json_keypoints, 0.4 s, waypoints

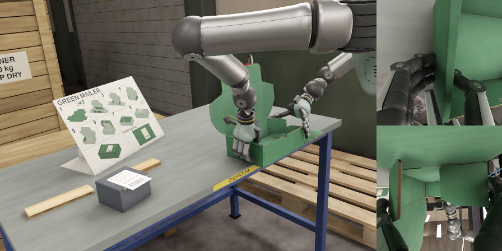R 498 -108 56, -3 88 -47, -100 -3 0, 126, tips 0 -97 129, 23 89 137, 0 91 136, -23 90 136. L 468 136 36, 17 -25 -95, -1 -97 25, 10, tips 0 14 144, 23 -14 145, 0 -14 145, -23 -14 144. Base. Camera -277 969 541, 75 -58 -33, -63 -77 -8
{"right": {"points": [501.1, -214.0, 112.1, 570.9, -105.9, 55.7, 424.8, -110.0, 56.5], "thumb": [0.0, -97.1, 129.3], "index": [23.0, 89.0, 137.5], "middle": [0.0, 91.2, 135.6], "ring": [-23.0, 89.8, 136.3]}, "left": {"points": [448.2, 165.9, 150.4, 467.9, 121.6, 39.6, 468.3, 150.6, 32.1], "thumb": [0.0, 14.1, 143.5], "index": [23.0, -13.8, 145.0], "middle": [0.0, -13.7, 144.6], "ring": [-23.0, -13.6, 144.5]}, "base": [0.0, 0.0, 0.000]}

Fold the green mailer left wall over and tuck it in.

{"right": {"points": [501.2, -214.6, 111.7, 570.5, -106.1, 55.6, 424.8, -110.5, 56.5], "thumb": [0.0, -96.5, 130.8], "index": [23.0, 89.1, 137.4], "middle": [0.0, 91.2, 135.7], "ring": [-23.0, 88.3, 138.1]}, "left": {"points": [447.9, 170.0, 150.0, 467.7, 129.0, 38.5, 467.9, 148.8, 33.2], "thumb": [0.0, -4.4, 134.6], "index": [23.0, -4.1, 142.3], "middle": [0.0, -5.0, 142.3], "ring": [-23.0, -4.7, 142.1]}, "base": [0.0, -0.3, 0.000]}
